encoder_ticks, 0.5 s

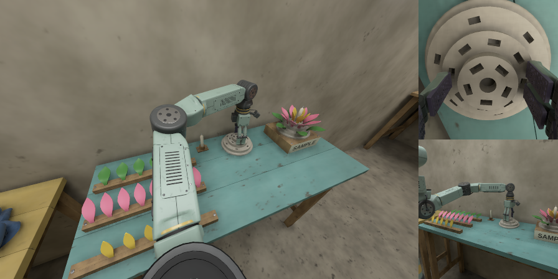R joints -7 105 95 74 74 89 32, 753 -306 882, 0 0 -100, -99 14 0, 80. Torso joints 611. Base. Camera 238 -20 1349, 74 -18 -65, -24 -97 0
1963,3246,3128,2892,2887,3065,2414,80,611,0,0,2048

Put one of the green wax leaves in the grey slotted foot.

1963,3246,3128,2892,2887,3065,2414,52,611,0,0,2048
